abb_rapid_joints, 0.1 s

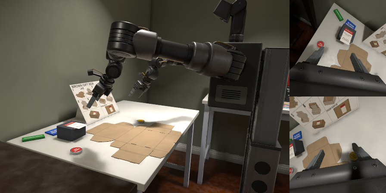R joints 93 32 -99 97 -65 -30 -14, 666 -214 200, 58 2 -81, -21 -96 -18, 89. L joints 103 36 -107 99 -61 -22 -14, 668 250 246, 58 -2 -81, 21 -96 18, 85. Torso joints 754. Base. Camera 54 1060 476, 38 -91 -19, -92 -39 4
T_ROB_R: MoveAbsJ [93.1,31.9,-99.1,97.2,-64.6,-29.8,-13.6], vmax, fine, tool0;
T_ROB_R: g_MoveTo 89.0;
T_ROB_L: MoveAbsJ [103.4,35.6,-107.1,99.2,-61.2,-21.7,-14.0], vmax, fine, tool0;
T_ROB_L: g_MoveTo 84.7;
Set_torso [754.0];
Set_base [0.0,0.0,0.0];

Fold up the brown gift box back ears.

T_ROB_R: MoveAbsJ [91.4,31.3,-99.7,95.4,-66.7,-23.3,-17.0], vmax, fine, tool0;
T_ROB_R: g_MoveTo 57.0;
T_ROB_L: MoveAbsJ [100.3,33.8,-107.8,97.0,-62.3,-15.9,-17.6], vmax, fine, tool0;
T_ROB_L: g_MoveTo 56.7;
